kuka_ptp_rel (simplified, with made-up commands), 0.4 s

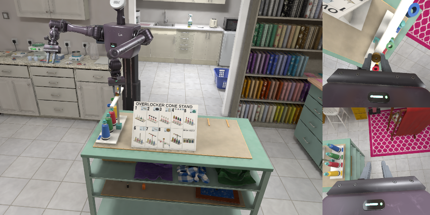R joints 112 65 -98 101 -67 -2 -68, 606 -299 1272, 56 14 -82, 26 -97 1, 30. L joints 108 27 -127 69 -69 25 -11, 600 236 1111, -1 0 -100, 61 -80 -1, 26. Torso joints 902. Base. Camera 1941 1007 1808, -84 -28 -46, -33 94 4

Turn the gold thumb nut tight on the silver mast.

R: PTP_REL {A1 -0.02, A2 -0.03, A3 -0.01, A4 -0.08, A5 0.03, A6 0.02, A7 -0.04}
L: PTP_REL {A1 -0.01, A2 0.30, A3 0.18, A4 0.30, A5 0.02, A6 -0.25, A7 0.68}
L: GRIP(59.8)
